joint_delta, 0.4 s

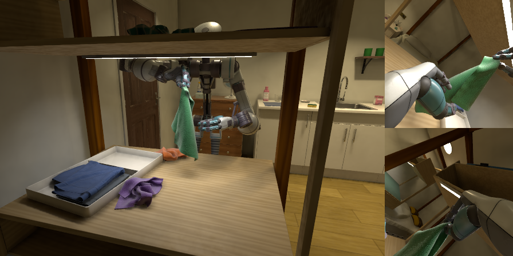R joints 106 41 -103 103 -26 -17 100, 798 53 1297, 70 43 -57, 21 63 74, 0, tips 20 45 152, 30 64 155, 6 63 155. L joints 27 23 -7 97 85 -47 33, 735 128 1088, 8 -99 -12, -100 -8 1, 42, tips 21 -27 153, 30 -89 155, 6 -89 154. Torso joints 559. Base. Camera 1846 365 1383, -93 -25 -27, -26 97 0

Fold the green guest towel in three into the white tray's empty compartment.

R498500502499498502501500t505531487i498475489m500489493 L506494499486519494480501t500501499i500500500m500500500 B500500500
